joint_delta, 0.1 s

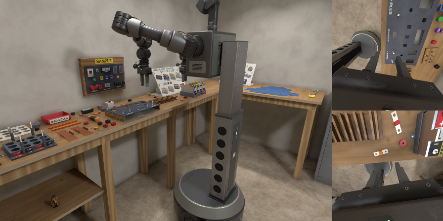R joints 106 33 -114 130 -70 0 -3, 412 -226 1037, 0 0 -100, 12 -99 0, 41. L joints 117 41 -123 134 -66 6 77, 401 282 1072, 0 0 -100, 98 -18 0, 46. Torso joints 839. Base. Camera -596 1266 1321, 60 -74 -30, -78 -63 0

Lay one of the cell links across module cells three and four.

R449437489464520454510500 L501498501500500502503500 B500500500
